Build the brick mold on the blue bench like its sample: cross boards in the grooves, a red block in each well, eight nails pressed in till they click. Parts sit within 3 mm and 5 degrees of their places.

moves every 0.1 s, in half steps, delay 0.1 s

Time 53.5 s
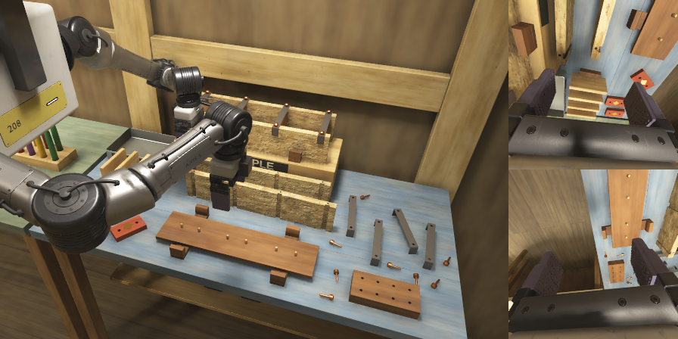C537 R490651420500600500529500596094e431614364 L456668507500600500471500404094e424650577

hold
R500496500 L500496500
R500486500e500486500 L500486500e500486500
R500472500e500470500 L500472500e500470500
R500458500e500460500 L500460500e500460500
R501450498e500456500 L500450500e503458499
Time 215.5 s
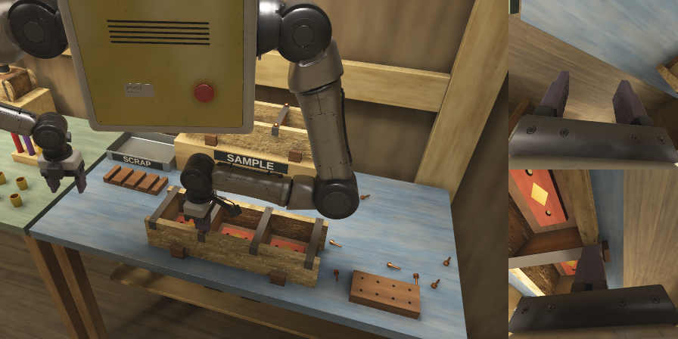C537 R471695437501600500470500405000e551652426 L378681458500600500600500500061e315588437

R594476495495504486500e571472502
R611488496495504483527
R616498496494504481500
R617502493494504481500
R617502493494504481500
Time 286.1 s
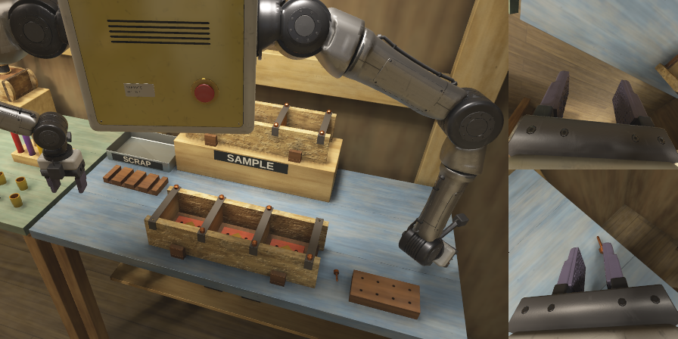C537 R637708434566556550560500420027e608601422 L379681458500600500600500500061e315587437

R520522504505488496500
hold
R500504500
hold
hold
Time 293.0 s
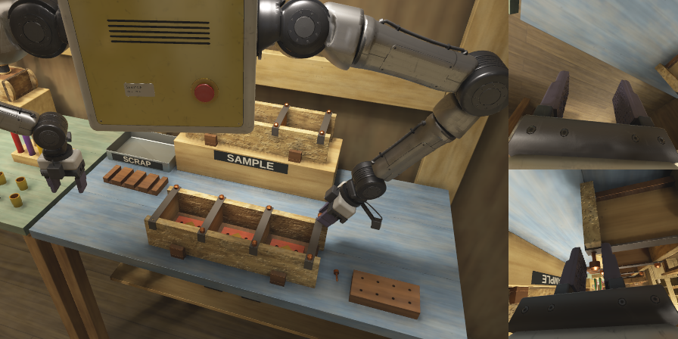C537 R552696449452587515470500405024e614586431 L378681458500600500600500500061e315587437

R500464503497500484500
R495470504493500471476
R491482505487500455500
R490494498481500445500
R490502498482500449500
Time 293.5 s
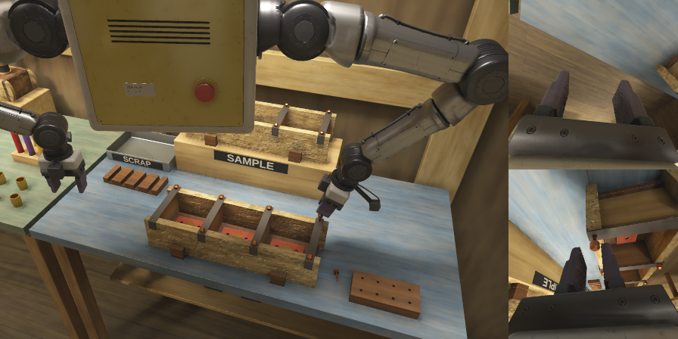C537 R552689450476597509470501405020e615581435 L379681458500600500600500500061e315587437

R494508500487500461500
R498516501491500478500
R500524500498500491500
R501526502
R500522500
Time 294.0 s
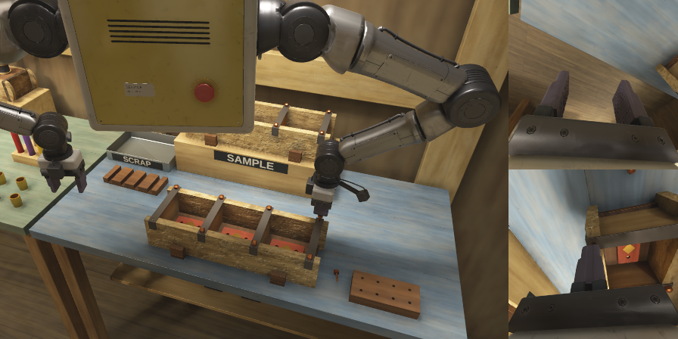C537 R550692449500600500470500404000e612594434 L379681458500600500600500500061e315587437

R500520500
R500526500
R500528500
R500522500
R500522500
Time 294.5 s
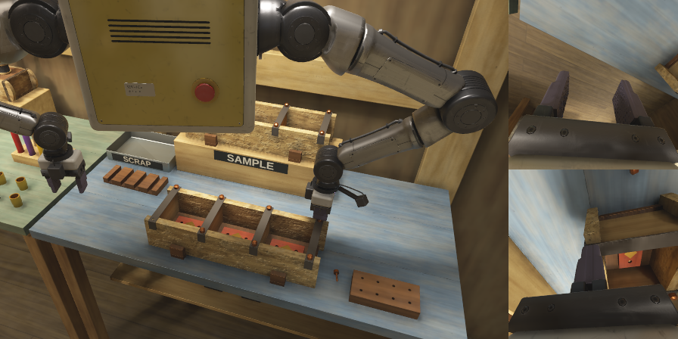C537 R550696449500600500470500405000e611597433 L379681458500600500600500500061e315587437

hold
hold
R500508500
R502496499500504500500
R505482490500518500500
R510470478500534500500
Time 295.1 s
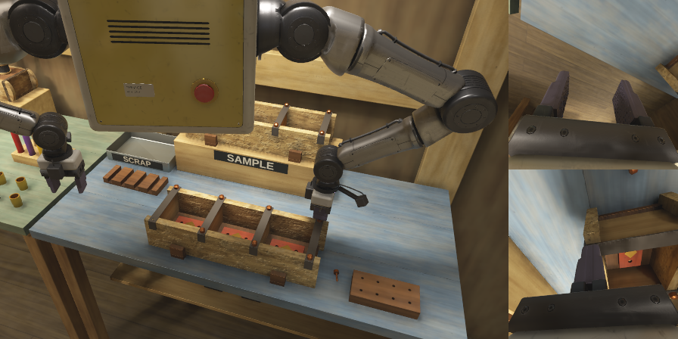C537 R550695449500600500468500405000e611597433 L378681458500600500600500500061e315588437

R515478468500548500500
R517492461500560500521
R518504460500564500500
R518508457500566500500
R520510459500566500500
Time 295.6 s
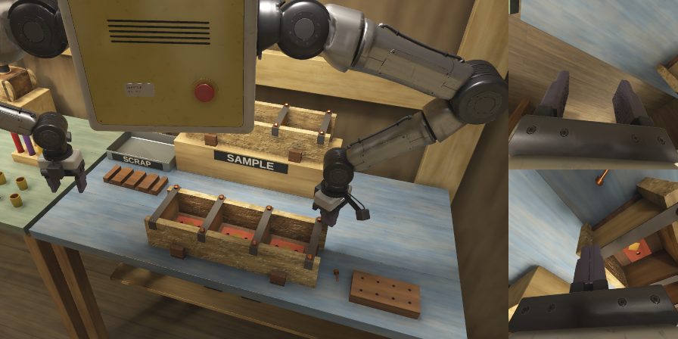C537 R555692440500600500426500433004e613590431 L379681458500600500600500500061e315587437

R517510459500566500500
R518516460500564500500
R518528460500564500500
R515554463500560500500
R513578467500552500500
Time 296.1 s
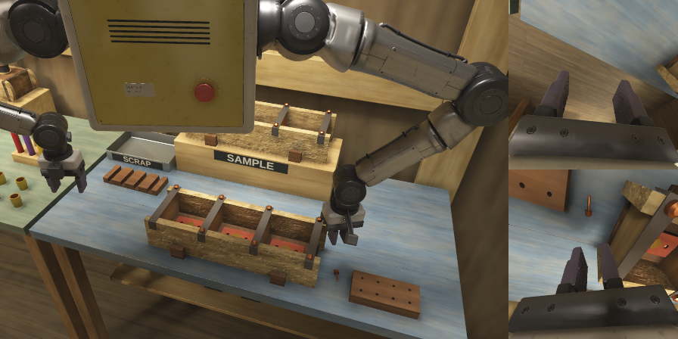C537 R560698429500600500401500487021e613589426 L379681458500600500600500500061e315587437

R507582478500534500500
R504572489500516500500
R502550499
R501530502
R501514502500500500500
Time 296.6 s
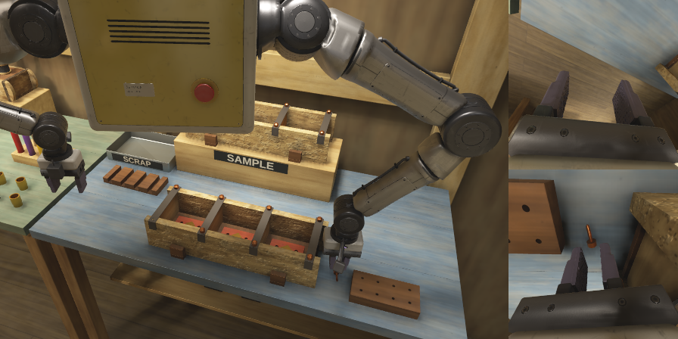C537 R561716425500600500400500509021e607602418 L378681458500600500600500500061e315587437

hold
hold
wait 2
R502508499
R503520500
R501532502500498500500
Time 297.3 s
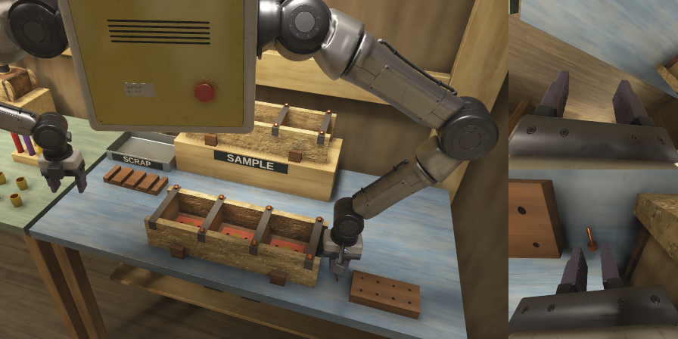C537 R561718425500600500400500509021e606603417 L379681458500600500600500500061e315587437

R501536502
R500530500
R502518499
R500508500
R501502502
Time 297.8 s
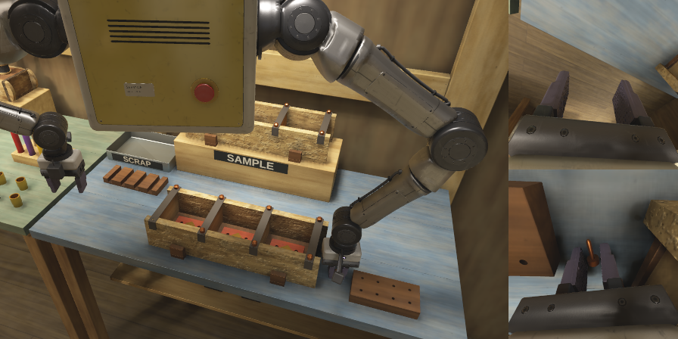C537 R562725425500600500400500508021e603609416 L379681458500600500600500500061e315587437

hold
R500500500500500500479
R500500500
hold
hold
R500498500
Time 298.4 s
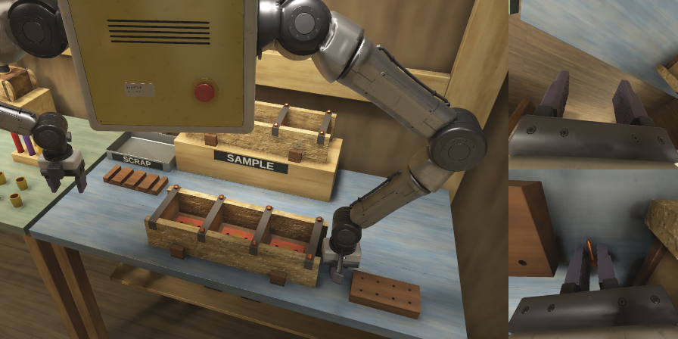C537 R562725425500600500400500508014e603609416 L379681458500600500600500500061e315587437

R501488502
R505476506
R518474524
R530480543
R536492553
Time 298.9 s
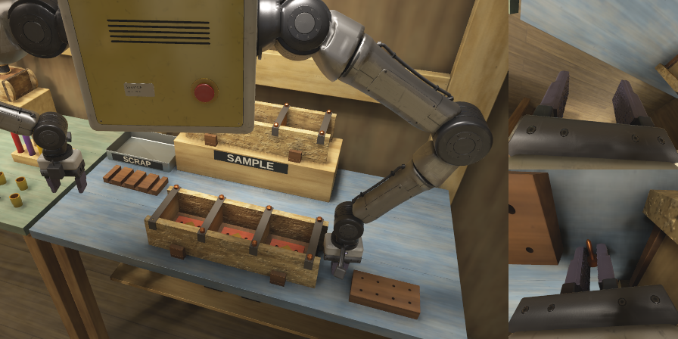C537 R563721427500600500400500508014e605605418 L378681458500600500600500500061e315587437

R534504550
R523514536
R513518518
R505520506
R501518502
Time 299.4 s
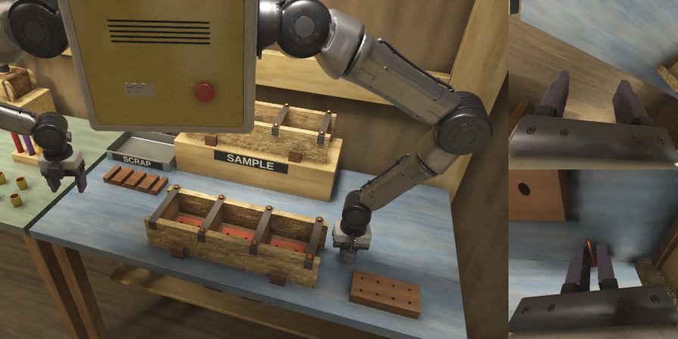C537 R571723438500600500400500508014e607604424 L379681458500600500600500500061e315587437

R498512501
hold
hold
R500500500500500500510
hold
hold
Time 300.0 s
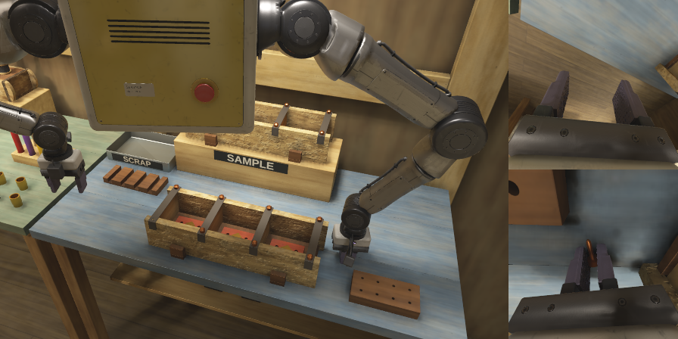C537 R571725438500600500400500508014e606607424 L379681458500600500600500500061e315587437

hold
hold
hold
R500498500
R500484500
R502466499497500500500
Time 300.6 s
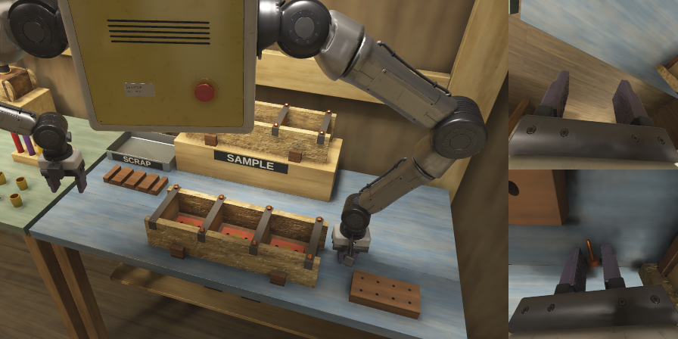C537 R571725438500600500400500508024e606606424 L379681458500600500600500500061e315587437

R503438497487500501500
R500420497476500503500
R500432497462500502500
R500454494450500504503
R496472493441500506500
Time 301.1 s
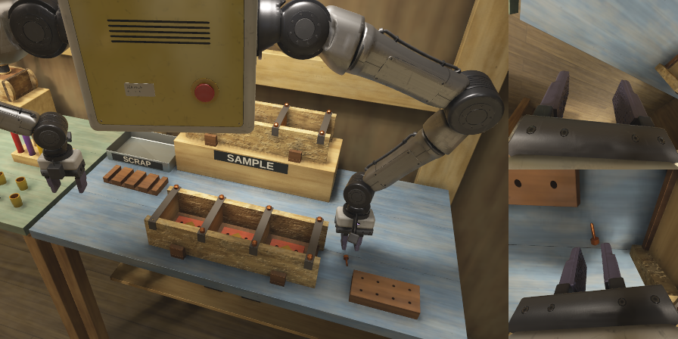C537 R571710437500599483400501509024e611595430 L379681458500600500600500500061e315587437

R499486493436500506500
R498498494433500506500
R496504495432500507500
R497512497439500506500
R499522498449500505500
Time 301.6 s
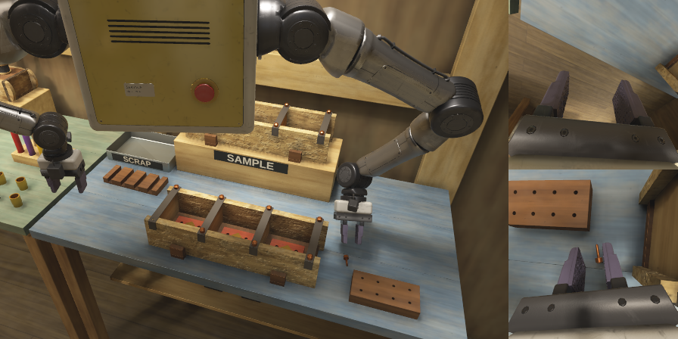C537 R571706436495572431400500508027e607605438 L379681458500600500600500500061e315587437

R499526498464500502500
R497526500482500500500
R500518500
hold
R502502499500500500500
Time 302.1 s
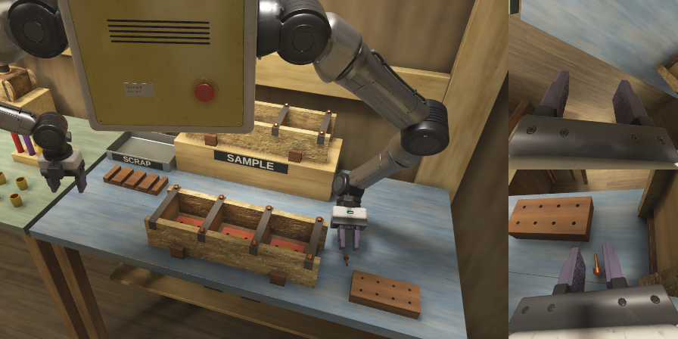C537 R570712436493550414400500508027e599619443 L378681458500600500600500500061e315587437

R502500499
R500500500
R500506500
R500516500
R500526500e485518510
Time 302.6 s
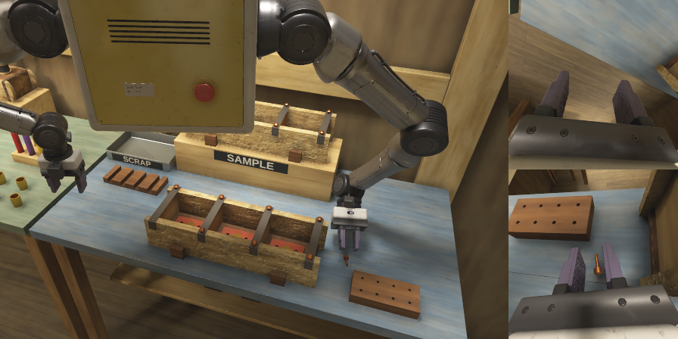C537 R571713436493550414400500508027e598619443 L379681458500600500600500500061e315587437

R500536503500498500500
R501534504
R500524500500500500473
R502512499
hold
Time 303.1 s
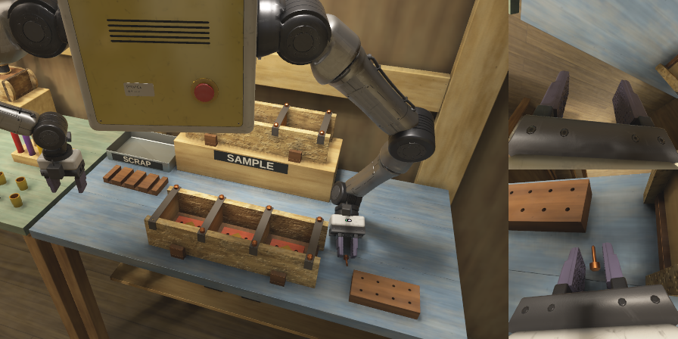C537 R571721436493550414400500508027e593625445 L378681458500600500600500500061e315587437

hold
hold
hold
hold
R500490500
R500474500
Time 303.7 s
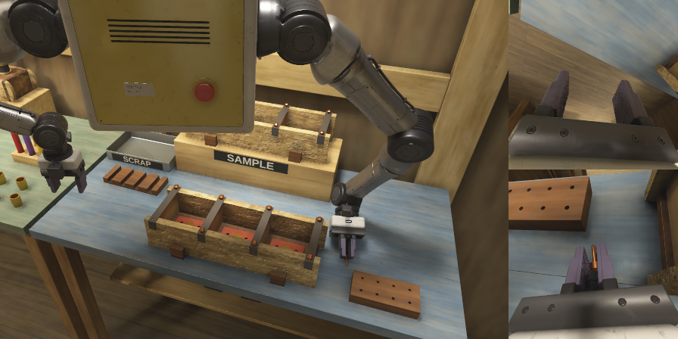C537 R571721436493550414400500508014e593625445 L379681458500600500600500500061e315587437

R500444500
R500412500
R493392501503496500500
R477388501508492501500
R447406504517484501500
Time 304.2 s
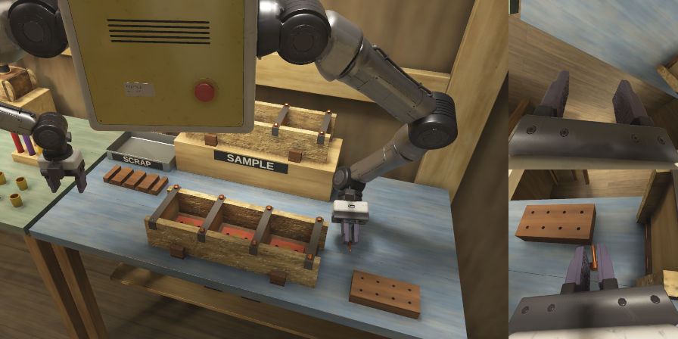C537 R570704436495551414400500506014e603612442 L379681458500600500600500500061e315587437

R420432506527476500500
R397460508534470502500
R386484510539468505500
R383498512539466508500
R381504514539466511500
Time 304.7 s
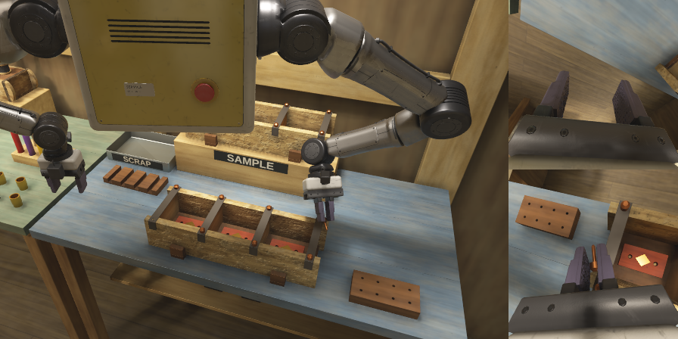C537 R549688438512572432401500483014e605608442 L379681458500600500600500500061e315587437

R381506514539466514500
R383504512539466514500e430584514
R381502514539464517500
R379502513537464521500
R377502512534466523500
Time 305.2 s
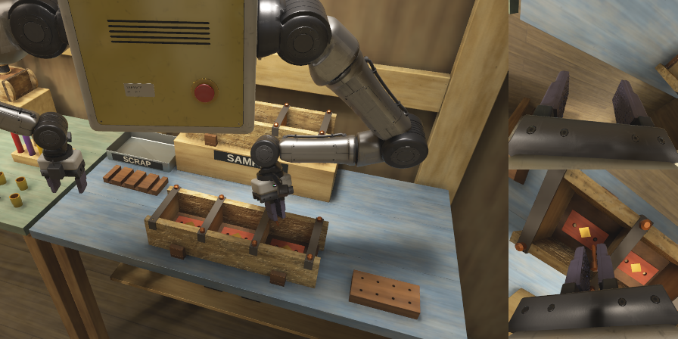C537 R516689441518593468412500452014e588631445 L379681458500600500600500500061e315587437

R377502512532466525500
R379502513531466526500e416550523
R377500512529464530500e417542527
R375500512528464532500e422534526
R375498509526466533500e423528525
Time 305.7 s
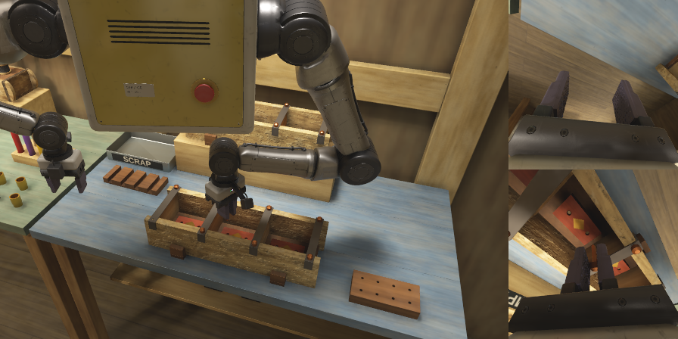C537 R483689445499600501433500426014e565646450 L378681458500600500600500500061e315587437

R375498509523466536500e427522526
R375498509519464537500e432516528
R383502507516466534500e437510529
R398506505514472531500e447506525
R426510504508480525500e463504519
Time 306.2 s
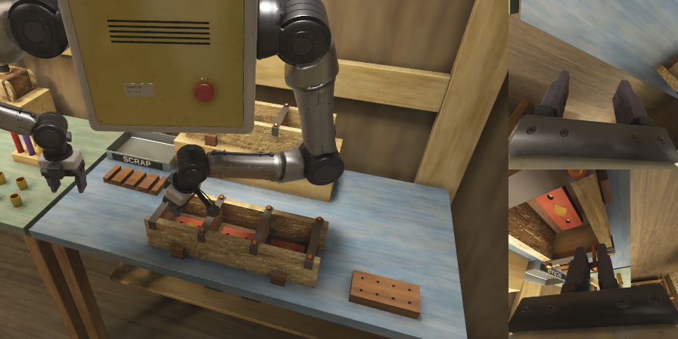C537 R449689447466593516460501408014e545652457 L378681458500600500600500500061e315587437

R456512501503488516500
R482510500501494507500
hold
hold
R501502502
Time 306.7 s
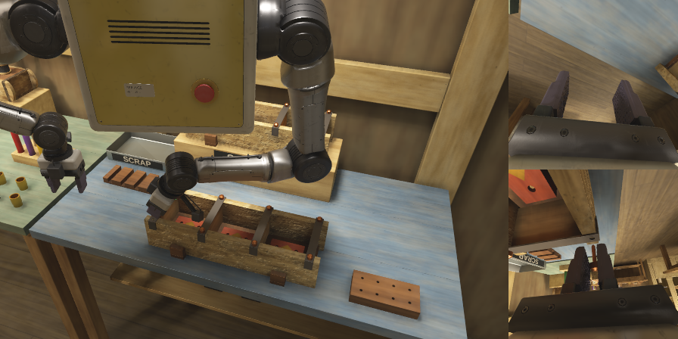C537 R437691447452587515470500405014e539653460 L379681458500600500600500500061e315587437

hold
R500502500
R502506499
R502512499
R502514499
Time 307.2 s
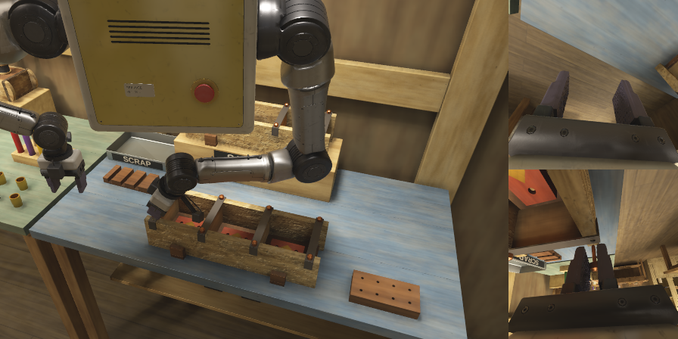C537 R438692447452587515470500405014e539653460 L378681458500600500600500500061e315587437

R500514500
R500514500
R500514500
R500512500
R500510500
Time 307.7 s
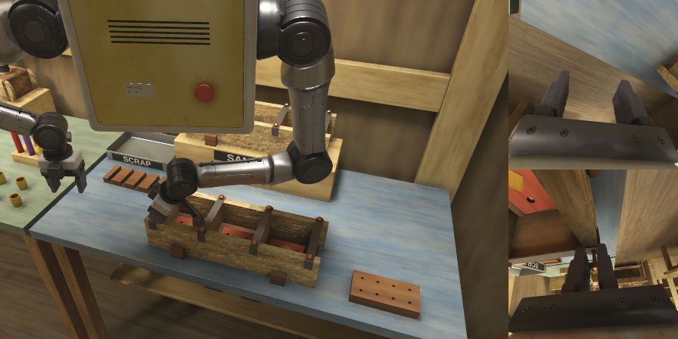C537 R438696447452587515470500405014e539653459 L379681458500600500600500500061e315587437

hold
hold
R500506500499500498510
hold
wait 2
R500504500
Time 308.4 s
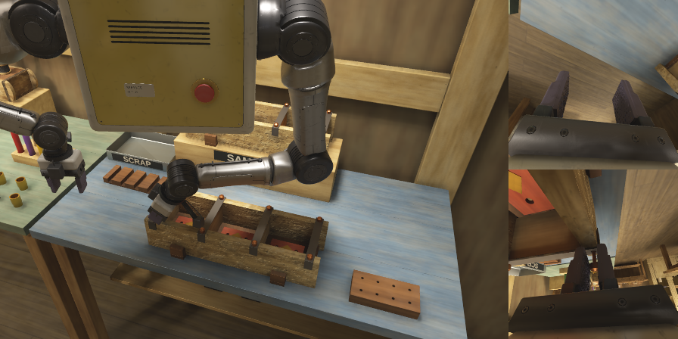C537 R438696447452586515470500405018e539653458 L379681458500600500600500500061e315587437

hold
hold
R500490500
R500476500
R498466501499500493500
